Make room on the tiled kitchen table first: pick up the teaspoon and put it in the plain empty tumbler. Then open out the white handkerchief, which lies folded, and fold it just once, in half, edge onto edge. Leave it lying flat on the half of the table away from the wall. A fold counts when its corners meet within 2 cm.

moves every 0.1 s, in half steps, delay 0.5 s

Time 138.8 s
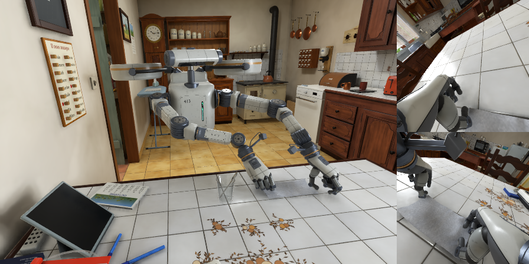C518 R566621432536593506525496403012t516527607i518565608m507543574r490540566l478539560e476568469 L614619420499599488436509577017t517476606i517430608m507457575r490460566l479461560e600560513

hold
R494476508500502502500t499489501i498512500e494480492 L504480510500504500500t498511503i498489503
R488450518498502504500t498483509i498522513e486466486 L508456520500508500500t499515511i498481515
R482424528496502506500t498480515i498521516e482458484 L512434530498512502500t499517515i499486514
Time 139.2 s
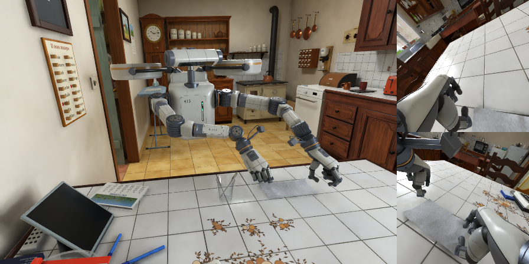C518 R565617434535593506525496403010t517529606i518565608m507543574r490540566l478539560e475567468 L615616421499599488437509577017t517476606i517430608m507457575r490460566l479461560e600559513

R478410534496502506500t499485513e480448484 L514426536500514504500t500510511
R470406536496502508500t499491507 L516424544500516504500i500498502
R462408536498502508500e476436486 L516426550500516502500i500498501
R448414534498504508500e468428490 L520428556500516502500t500501501
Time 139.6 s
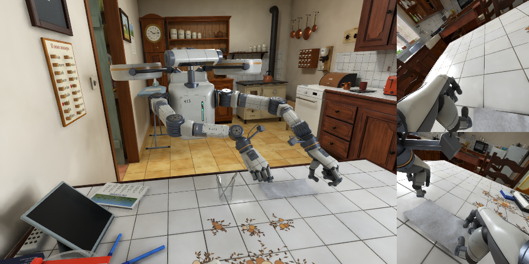C518 R565614435535594505524496403020t517523608i516572609m507543574r490540566l478539560e473564467 L615613422499599488438509578027t516482609i516423611m507457575r490460566l479461560e601558516

R436420532496504508500e456420492 L520432560498516502500e508486558
R430428532496502508500e448424496 L520440566500516504500
R426432530498502508500e448434500 L522442568500516504500
R422434528498502508500 L522446570500516502500
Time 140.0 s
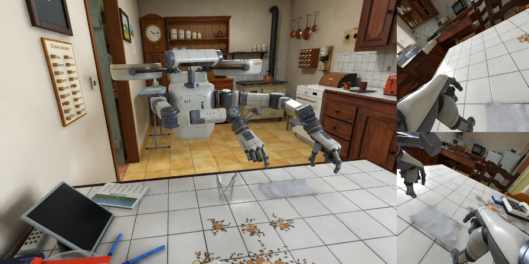C518 R559595442530595501523494403047t515504623i515589624m507543574r490540566l478539560e468552464 L618597431496599487447508584046t516495623i515411623m507457575r490460566l479461560e605553527

R426434528498502508500 L522448564500516502500
R436444524498502508500 L518456556500514502500
R452458518498502506500 L514466544500510502500
R472476510 L508482524500506502500
